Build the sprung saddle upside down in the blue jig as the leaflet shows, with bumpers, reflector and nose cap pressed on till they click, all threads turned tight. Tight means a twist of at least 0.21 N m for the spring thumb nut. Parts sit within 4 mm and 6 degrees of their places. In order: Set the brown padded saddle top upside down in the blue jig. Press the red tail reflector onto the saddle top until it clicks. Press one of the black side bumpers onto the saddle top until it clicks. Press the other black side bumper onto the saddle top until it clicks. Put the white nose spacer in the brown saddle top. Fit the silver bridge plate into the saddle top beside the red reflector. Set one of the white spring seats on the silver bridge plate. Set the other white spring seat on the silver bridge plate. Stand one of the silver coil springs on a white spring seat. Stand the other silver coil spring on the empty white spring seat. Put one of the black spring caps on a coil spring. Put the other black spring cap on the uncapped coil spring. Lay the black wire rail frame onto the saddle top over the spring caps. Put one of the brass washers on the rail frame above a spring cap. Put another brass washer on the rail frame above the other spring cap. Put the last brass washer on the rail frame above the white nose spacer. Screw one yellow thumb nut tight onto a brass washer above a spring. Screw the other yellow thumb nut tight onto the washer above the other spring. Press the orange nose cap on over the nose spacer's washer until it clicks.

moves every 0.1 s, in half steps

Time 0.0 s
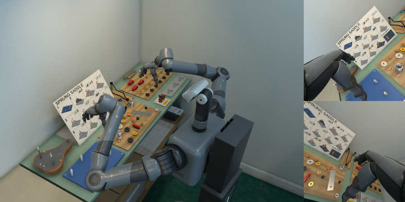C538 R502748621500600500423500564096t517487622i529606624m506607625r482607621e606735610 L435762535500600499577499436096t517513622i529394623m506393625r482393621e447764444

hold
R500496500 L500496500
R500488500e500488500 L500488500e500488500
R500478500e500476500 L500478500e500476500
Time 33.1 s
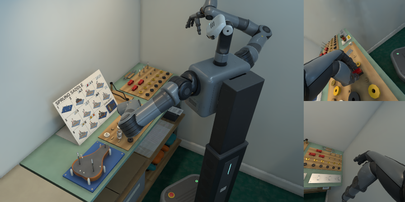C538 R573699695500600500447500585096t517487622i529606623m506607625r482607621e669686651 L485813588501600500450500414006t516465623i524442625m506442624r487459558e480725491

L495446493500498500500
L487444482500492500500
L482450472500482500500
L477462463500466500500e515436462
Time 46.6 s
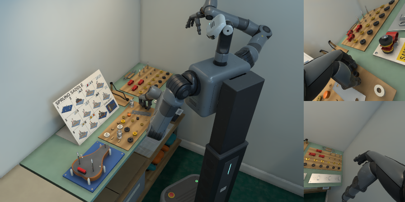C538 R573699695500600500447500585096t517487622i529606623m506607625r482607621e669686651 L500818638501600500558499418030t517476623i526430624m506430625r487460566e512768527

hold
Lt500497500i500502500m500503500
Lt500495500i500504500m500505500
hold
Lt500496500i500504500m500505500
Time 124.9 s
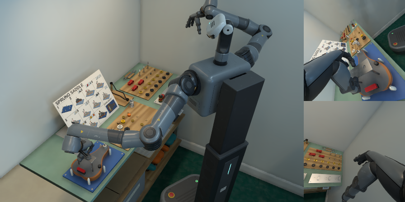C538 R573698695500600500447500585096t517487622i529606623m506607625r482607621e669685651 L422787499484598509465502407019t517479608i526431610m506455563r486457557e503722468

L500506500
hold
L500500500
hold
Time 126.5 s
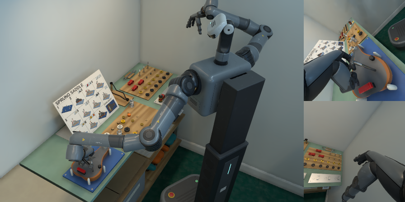C538 R574699695500600500447500585096t517487622i529606623m506607625r482607621e669685651 L421799500478597512463503407000t518466605i525445606m506455563r486457557e502729472

Lt500496499i500504500
Lt500496499i500504500
Lt500496500i500504500
Lt500496500i500504500
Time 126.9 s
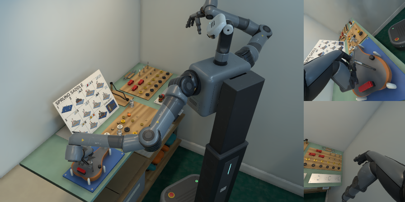C538 R574698695500600500447500585096t517487622i529606623m506607625r482607621e669685651 L421799500478597513463504407000t518462605i524449606m506455563r486457557e502728472

Lt500496500
Lt500500501i500499500m500501501r500500501
Lt499509503i501487503m500502504r500502504
Lt499521504i502475504m500501507r500503509
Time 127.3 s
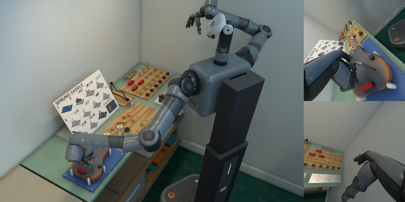C538 R574698695500600500447500585096t517487622i529606623m506607625r482607621e669685651 L421799500478597513463504407000t518465607i525443608m506456564r487458559e503728472

Lt499524503i502475503m500501507r500502508
Lt500517501i502483501m500500508r500500506
L500506500m500500507r500500503
Lm500500507
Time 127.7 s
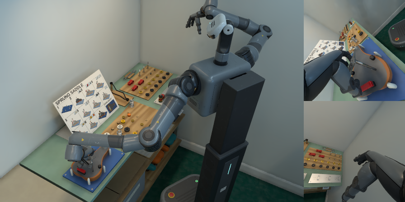C538 R574698695500600500447500585096t517487622i529606623m506607625r482607621e669685651 L421798500478597513463504407030t517486609i527422610m506457569r487460567e502728472

L502508500t500501500i500499500m500499507
L502504498496500499500m500499508
L501496496491500495500m500499509
L502490498489502493500m500498509
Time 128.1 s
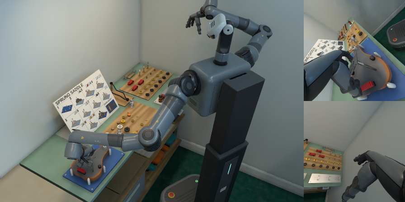C538 R574698695500600500447500585096t517487622i529606623m506607625r482607621e669685651 L421797499480598509462501407031t517486609i527421610m506456576r487460567e502727471

L502484500489502491500m500498508
L500480500489500491500m500499505
L498478502487500494500m500501498
L496476503485502492500m500502494
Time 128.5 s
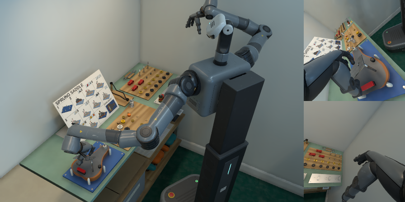C538 R573698695500600500447500585096t517487622i529606623m506607625r482607621e669685651 L421793499486599500462494408031t517486609i527421610m506455580r487460567e500723471

L493472505480502489500
L483476510480502489500m500500496
L474486516484502490500m500500498
L468494519489500493500
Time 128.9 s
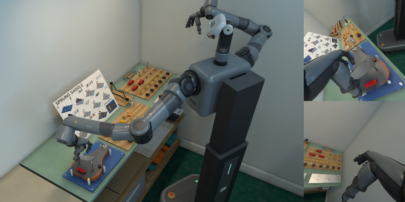C538 R573698695500600500447500585096t517487622i529606623m506607625r482607621e669685651 L417789501494599487459485410031t517486609i527421610m506456575r487460567e492719475

L464500519494500497500
L466502519494500497500
L470506518
L478510513496502499500
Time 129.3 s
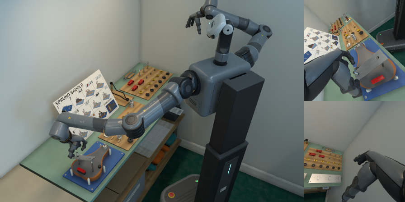C538 R573698695500600500447500585096t517487622i529606623m506607625r482607621e669685651 L410790505496598483459483410031t517486609i527421610m506456575r487460567e484719483

L489516508
L494518503
L498518500
L498514500
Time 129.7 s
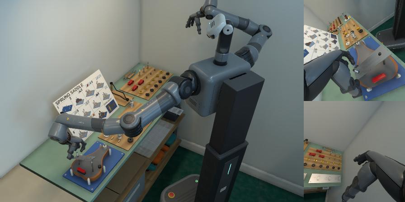C538 R573698695500600500447500585096t517487622i529606623m506607625r482607621e669685651 L409794506496598482458482411031t517486609i527421610m506456575r487460567e482721487

L500510500
hold
hold
hold
L500504500
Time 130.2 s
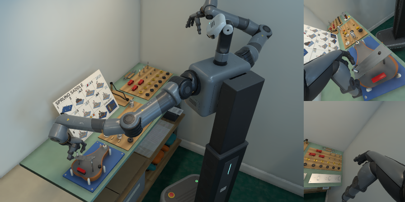C538 R573698695500600500447500585096t517487622i529606623m506607625r482607621e669685651 L409795506496598482458482411031t517486609i527421610m506456575r487460567e482722487

L502508500t500497500i500503500m500500499r500500499
L502512500t500499499i500501499m500500501r500500499
L502512500502500500500t500498500i500502500m500500499
L502510500t501496500i500504499m500500497r500500497
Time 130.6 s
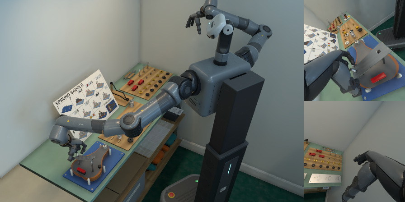C538 R573698695500600500447500585096t517487622i529606623m506607625r482607621e669685651 L409797506496598483458483411028t517484609i527423610m506456574r487460566e482723488

L502510500t501493499i500506498
Lt501493497i500506497m500500497r500500497
Lt499503499i500496500m500500503r500500503
Lt499506500
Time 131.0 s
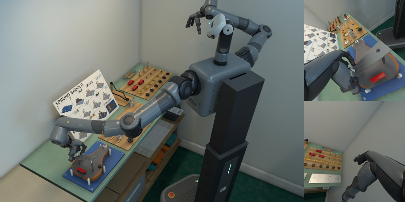C538 R573698695500600500447500585096t517487622i529606623m506607625r482607621e669685651 L409798506496599483458483411023t518481607i526426608m506456573r487460565e482723489

Lt500504500i500504501
Lt500501500i500505500r500500501
Lt500500499
Lt500501500i500505500
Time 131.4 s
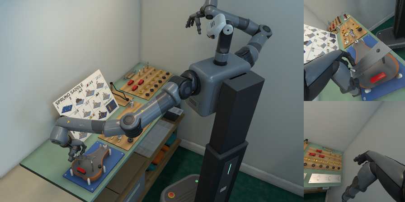C538 R573698695500600500447500585096t517487622i529606623m506607625r482607621e669685651 L409798506496598483458483411024t517484607i526429609m506456575r487460567e482723489

Lt500498500i500502500
Lt500495500i500504499m500500498r500500498
Lt501492499i500505497m500500497r500500497
Lt500493498i499506497r500500497
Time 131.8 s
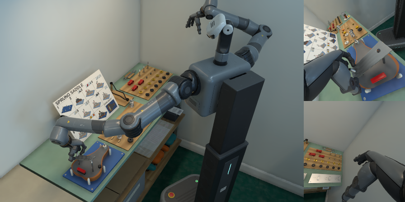C538 R573698695500600500447500585096t517487622i529606623m506607625r482607621e669685651 L409798506496598483458483411020t517480608i526432608m506456573r487460565e482723489

Lt500492499i499507498m500500497r500500497
Lt500492498m500500497r500500497
Lm500500497r500500497
Lm500500497r500500497
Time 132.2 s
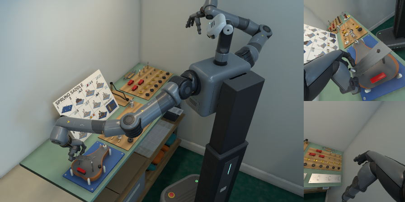C538 R574698695500600500447500585096t517487622i529606623m506607625r482607621e669685651 L409798506496598483459483411019t517479608i526431609m506456569r487460561e482723488

Li499508497m500500497r500500497
hold
Lm500500497r500499498
L500500500502500500500
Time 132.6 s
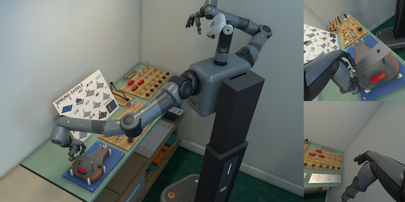C538 R573698695500600500447500585096t517487622i529606623m506607625r482607621e669685651 L409798506496598483459483411019t517479608i526431609m506456566r487459558e482723488

L500496500504498497500
L502492500506498497500t501494498m500499498r500499499
L502490500506498497500
L500488498506498497500
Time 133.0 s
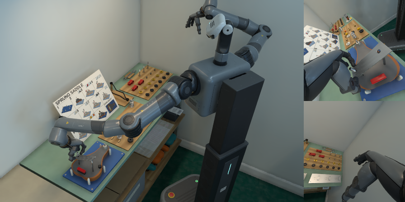C538 R573698695500600500447500585096t517487622i529606623m506607625r482607621e669685651 L410797506498599487460487409019t517479608i526431609m506455564r487458557e482723489

L500486498506498497500i499509496r500499499
L500488500506498497500
L500488498506498497500
L500488498506498497500
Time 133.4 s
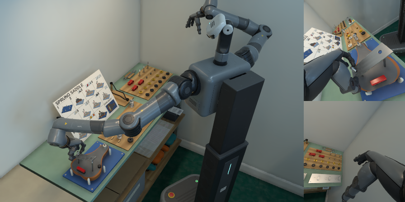C538 R573698695500600500447500585096t517487622i529606623m506607625r482607621e669685651 L410795506501600491461492408019t517478608i526431609m506455564r486457557e481723489

L500488498505498495500
L500492498t500494498i499507498
Lt500495499i500504500
L500498500502500500500t499502501i500498503m500501511r500502510
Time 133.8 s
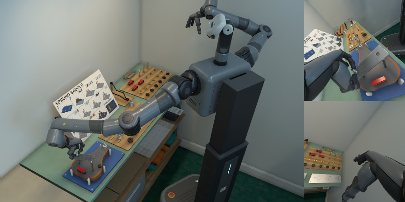C538 R573698695500600500447500585096t517487622i529606623m506607625r482607621e669685651 L410793505503600493462495408005t518470606i525442606m506455564r486457557e480723491

Lt500499502i500501503
L502500500t500498502i500502503r500502509
Li500504501
Lt500496500i500505500
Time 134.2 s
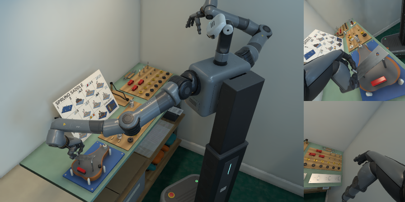C538 R573698695500600500447500585096t517487622i529606623m506607625r482607621e669685651 L410793505503600494462496408003t518469608i525443609m506456575r487460567e480723490

Lt500495500i500506500
Li500501500
Lt500496500
Lt500500499
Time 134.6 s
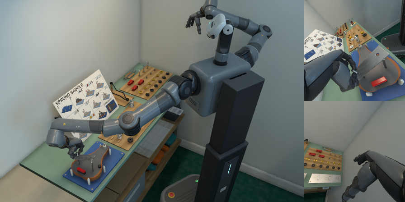C538 R573698695500600500447500585096t517487622i529606623m506607625r482607621e669685651 L410793505503600494462496408000t517465608i525445610m506456575r487460567e480723490

Lt500501500i500501500
Lt500502500i500501500
Lt500503500i500499500
Lt500503500i500498500
Lt500504500i500497500
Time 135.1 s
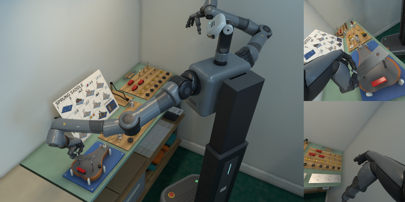C538 R573698695500600500447500585096t517487622i529606623m506607625r482607621e669685651 L410793505503600494462496408002t517469608i525444610m506456575r487460567e480723490

Lt500507501i501490500
Lt500511500i501486499
Lt500515502i502483499
Lt500513502i501487500
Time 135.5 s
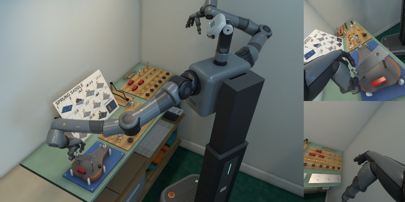C538 R573698695500600500447500585096t517487622i529606623m506607625r482607621e669685651 L410793505503600494462496408023t517482609i526428609m506456575r487460567e480723490

Lt500507500i501492500
Lt500501498
L498502500499498496500t500499498
L496510501496492486500
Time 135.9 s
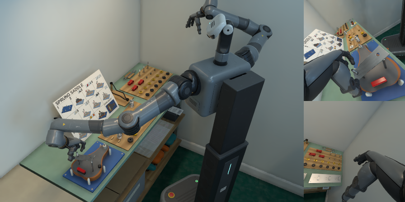C538 R574698695500600500447500585096t517487622i529606623m506607625r482607621e669685651 L410794505505600494463496407029t517485608i527423609m506456575r487460567e479723491

L492518503493486481500
L490516503494488483500
L497508505494494489500e455482597
L503500504e477486552
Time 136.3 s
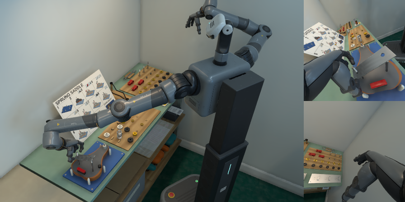C538 R573699695500600500447500585096t517487622i529606623m506607625r482607621e669685651 L409797506517598491469496405029t517485608i527423609m506456575r487460567e469721511

hold
hold
hold
L500502500
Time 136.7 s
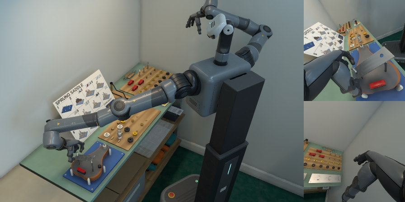C538 R574698695500600500447500585096t517487622i529606623m506607625r482607621e669685651 L409796506516598490469496405029t517485608i527423609m506456575r487460567e469720512

hold
L500500502498502500500
L500498500494508501500e502508488
L500498500492510499500
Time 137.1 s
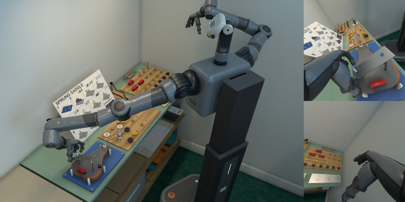C538 R573698695500600500447500585096t517487622i529606623m506607625r482607621e669685651 L409796506516598487465493406029t517485608i527423609m506456575r487460567e469721512

L502500500492510499500
L500500502494510499500
L501500504494512499500
L501500504492512499500
